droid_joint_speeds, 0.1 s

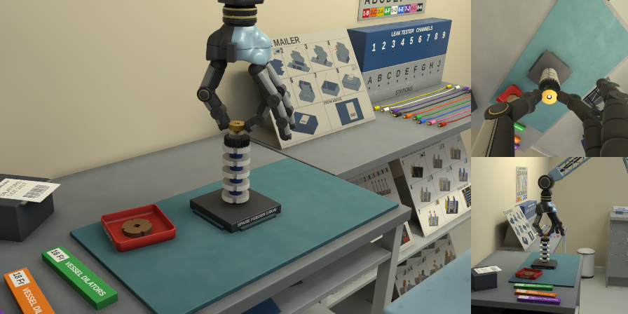R joints -15 18 -13 111 5 52 142, 637 38 200, 0 0 -100, -80 -60 0, 25, tips 0 -25 175, 30 96 176, 0 22 177, -30 95 176. Torso joints 502. Camera -60 639 505, 70 -60 -38, -65 -76 2

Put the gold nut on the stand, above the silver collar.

[-0.01, 0.01, -0.01, -0.01, -0.02, 0.02, 0.06, 0.94, 0.000, 0.000, 0.000, 0.000, 0.000, 0.000, 0.000, 0.000, 0.000, 0.000, 0.000, 0.000, 0.000]
